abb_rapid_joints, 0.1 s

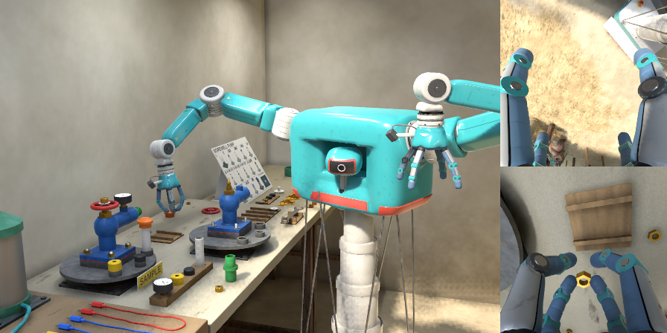R joints 94 94 -122 95 -63 58 -58, 378 -527 102, -4 14 -99, -48 -87 -10, 25, tips 0 -19 123, 19 0 123, 0 19 123, -20 0 124. L joints 53 105 -25 124 -62 101 -47, 303 404 328, 0 0 -100, 0 -100 0, 126, tips 0 73 123, 73 0 123, 0 -73 123, -73 0 123. Torso joints 451. Base. Camera 1458 1024 605, -67 -71 -19, -72 69 -2
T_ROB_R: MoveAbsJ [93.7,94.4,-122.0,95.2,-63.2,58.1,-57.9], vmax, fine, tool0;
T_ROB_R: g_MoveTo 25.3;
T_ROB_R: Set_thumb [0.0,-19.4,123.3];
T_ROB_R: Set_index [18.9,0.0,123.0];
T_ROB_R: Set_middle [0.0,19.3,123.1];
T_ROB_R: Set_ring [-19.6,0.0,123.6];
T_ROB_L: MoveAbsJ [52.7,104.6,-25.0,124.0,-62.3,101.4,-47.1], vmax, fine, tool0;
T_ROB_L: g_MoveTo 126.1;
T_ROB_L: Set_thumb [0.0,72.7,123.1];
T_ROB_L: Set_index [72.8,0.0,123.1];
T_ROB_L: Set_middle [0.0,-72.8,123.1];
T_ROB_L: Set_ring [-72.8,0.0,123.1];
Set_torso [451.3];
Set_base [0.0,0.0,0.0];

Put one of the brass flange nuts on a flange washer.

T_ROB_R: MoveAbsJ [95.8,96.3,-122.2,100.4,-60.9,59.9,-30.1], vmax, fine, tool0;
T_ROB_R: g_MoveTo 23.4;
T_ROB_R: Set_thumb [0.0,-19.6,123.3];
T_ROB_R: Set_index [19.2,0.0,123.1];
T_ROB_R: Set_middle [0.0,17.5,121.7];
T_ROB_R: Set_ring [-16.6,0.0,121.6];
T_ROB_L: MoveAbsJ [52.6,104.7,-25.0,124.1,-62.2,101.3,-47.1], vmax, fine, tool0;
Set_base [-0.5,-0.1,0.1];
